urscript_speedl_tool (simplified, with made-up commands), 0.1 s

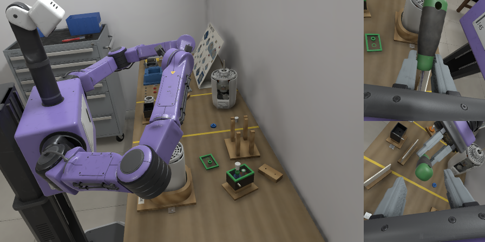R -57 429 905, -9 62 78, 70 -52 50, 62. L -67 501 1004, -23 53 -82, -96 -27 10, 26. Base. Camera 763, -5 55 83, 100 9 0

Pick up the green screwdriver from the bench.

right: speedl(in_tool([-0.001, 0.000, 0.122, -0.04, 0.01, -0.03]), a=5)
right: rq_move(87)
left: speedl(in_tool([0.000, 0.000, 0.000, 0.00, 0.00, 0.00]), a=5)
left: rq_move(210)
set_base([0.000, 0.000, 0.00])
